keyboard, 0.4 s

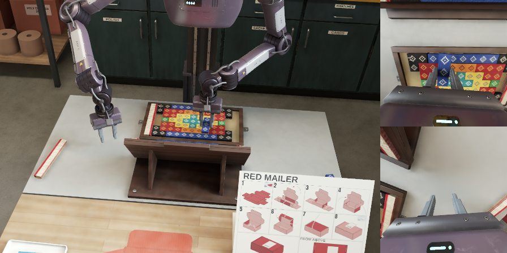R -295 1152 1272, 1 100 0, -90 1 -43, 41. L 93 1139 1352, 1 100 0, -99 1 16, 29. Base. Camera 1204, 2 65 76, 100 -2 0

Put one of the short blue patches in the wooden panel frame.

R> a82 s23 e15 L> a93 f1 w39 q2 x5
